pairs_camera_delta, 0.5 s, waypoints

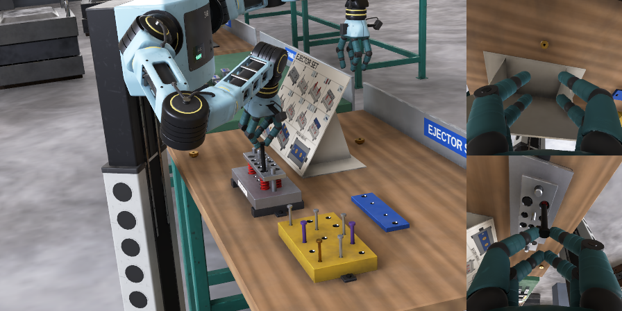R 62 -42 1655, -9 80 60, -87 23 -44, 10, tips 18 -13 131, 19 14 130, -19 6 128, -19 -6 128. L 355 -268 1989, 0 95 31, 41 28 -87, 36, tips 19 26 131, 19 -26 131, -19 -26 131, -19 26 131. Base. Camera 1521, -8 -94 -34

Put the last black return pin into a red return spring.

R: position x=+1 y=+8 z=+3 grip=-10 thumb thumb_x=+0 thumb_y=+10 thumb_z=-4 index index_x=+0 index_y=-16 index_z=-7 middle middle_x=+0 middle_y=-8 middle_z=-4 ring ring_x=+0 ring_y=+8 ring_z=-4 | L: position x=+0 y=+0 z=+0 grip=-1 thumb thumb_x=+0 thumb_y=+0 thumb_z=+1 index index_x=+0 index_y=+0 index_z=+0 middle middle_x=+0 middle_y=+0 middle_z=+0 ring ring_x=+0 ring_y=+0 ring_z=+0 | base forward=+0 left=+0 turn_left=+0.0
